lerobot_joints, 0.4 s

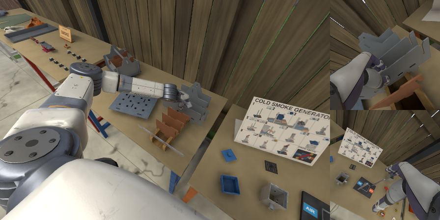R joints -43 80 89 118 93 -98 18, 364 -467 508, 0 0 -100, 100 0 0, 96, tips 15 -12 123, 21 106 124, 4 106 125, -13 107 122, -28 104 102. L joints 70 51 -98 94 37 -42 62, 611 241 112, 5 -1 -100, -99 14 -5, 0, tips 15 -39 124, 20 -53 125, 4 -52 125, -13 -50 123, -28 -50 110. Torso joints 810. Head 33 50. Camera 116 42 716, 54 35 -77, 54 -84 0
{"right_j1.pos": -43.2, "right_j2.pos": 79.7, "right_j3.pos": 89.0, "right_j4.pos": 118.3, "right_j5.pos": 92.6, "right_j6.pos": -98.4, "right_j7.pos": 18.3, "right_grip.pos": 100, "right_thumb_x.pos": 14.9, "right_thumb_y.pos": -12.0, "right_thumb_z.pos": 123.1, "right_index_x.pos": 21.1, "right_index_y.pos": 105.6, "right_index_z.pos": 124.2, "right_middle_x.pos": 3.9, "right_middle_y.pos": 106.3, "right_middle_z.pos": 125.3, "right_ring_x.pos": -12.6, "right_ring_y.pos": 106.7, "right_ring_z.pos": 121.6, "right_little_x.pos": -28.1, "right_little_y.pos": 104.4, "right_little_z.pos": 102.2, "left_j1.pos": 69.8, "left_j2.pos": 50.5, "left_j3.pos": -97.8, "left_j4.pos": 94.0, "left_j5.pos": 36.9, "left_j6.pos": -41.8, "left_j7.pos": 62.3, "left_grip.pos": 0, "left_thumb_x.pos": 15.0, "left_thumb_y.pos": -39.0, "left_thumb_z.pos": 124.0, "left_index_x.pos": 20.5, "left_index_y.pos": -52.9, "left_index_z.pos": 124.7, "left_middle_x.pos": 3.8, "left_middle_y.pos": -51.9, "left_middle_z.pos": 125.2, "left_ring_x.pos": -13.1, "left_ring_y.pos": -50.1, "left_ring_z.pos": 122.8, "left_little_x.pos": -28.3, "left_little_y.pos": -50.1, "left_little_z.pos": 109.8, "t1.pos": 809.5, "pan.pos": 32.9, "tilt.pos": 50.0}

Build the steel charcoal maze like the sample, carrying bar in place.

{"right_j1.pos": -43.1, "right_j2.pos": 79.7, "right_j3.pos": 89.2, "right_j4.pos": 118.2, "right_j5.pos": 92.7, "right_j6.pos": -98.7, "right_j7.pos": 18.2, "right_grip.pos": 100, "right_thumb_x.pos": 14.9, "right_thumb_y.pos": -12.0, "right_thumb_z.pos": 123.1, "right_index_x.pos": 21.1, "right_index_y.pos": 105.6, "right_index_z.pos": 124.3, "right_middle_x.pos": 3.9, "right_middle_y.pos": 106.3, "right_middle_z.pos": 125.3, "right_ring_x.pos": -12.6, "right_ring_y.pos": 106.7, "right_ring_z.pos": 121.6, "right_little_x.pos": -28.2, "right_little_y.pos": 104.3, "right_little_z.pos": 102.2, "left_j1.pos": 75.1, "left_j2.pos": 53.0, "left_j3.pos": -97.3, "left_j4.pos": 98.9, "left_j5.pos": 42.1, "left_j6.pos": -46.0, "left_j7.pos": 59.7, "left_grip.pos": 0, "left_thumb_x.pos": 17.0, "left_thumb_y.pos": -56.9, "left_thumb_z.pos": 117.0, "left_index_x.pos": 20.3, "left_index_y.pos": -46.1, "left_index_z.pos": 121.8, "left_middle_x.pos": 4.6, "left_middle_y.pos": -47.1, "left_middle_z.pos": 123.2, "left_ring_x.pos": -12.0, "left_ring_y.pos": -45.8, "left_ring_z.pos": 120.8, "left_little_x.pos": -28.0, "left_little_y.pos": -49.7, "left_little_z.pos": 109.6, "t1.pos": 808.3, "pan.pos": 32.9, "tilt.pos": 50.0}
